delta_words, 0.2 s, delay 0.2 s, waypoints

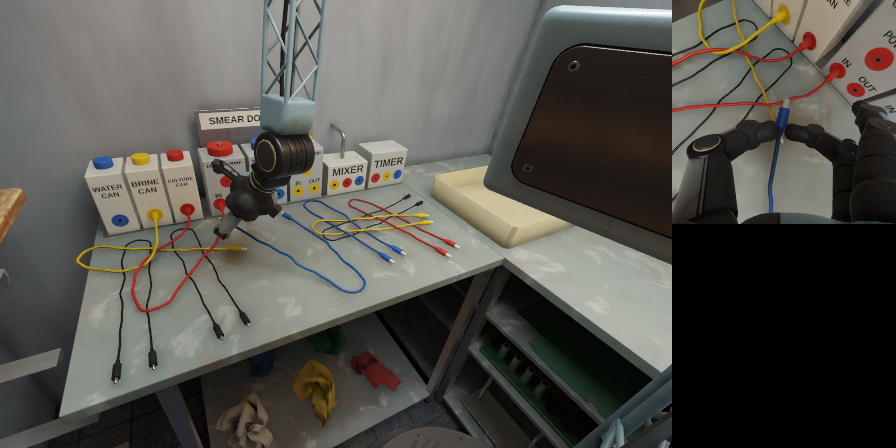R -221 439 624, -52 79 32, 34 -16 93, 6, tips 0 -19 160, 30 97 176, 0 11 159, -30 98 175. Camera 1332, 4 56 83, 100 -7 0

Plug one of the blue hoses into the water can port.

R left 106 up 1 near 80 cw 2 close 6t500516490i500495502m500481489r500497501
